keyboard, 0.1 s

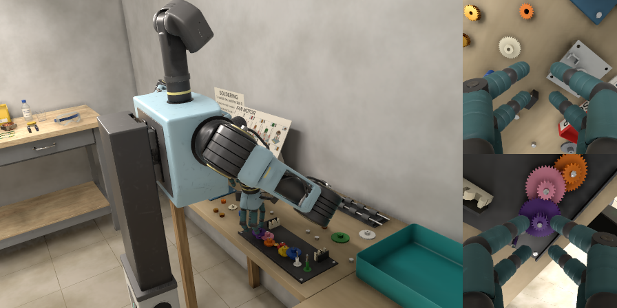R 17 685 1097, 0 100 0, -39 0 -92, 20, tips 19 -18 132, 19 18 131, -19 17 131, -19 -17 131. L -19 636 1343, 0 100 0, 39 0 92, 20, tips 18 18 131, 19 -18 131, -19 -18 131, -19 18 131. Base. Camera 727, -3 36 93, 100 8 0

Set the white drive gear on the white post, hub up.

R> d3 r12 x1
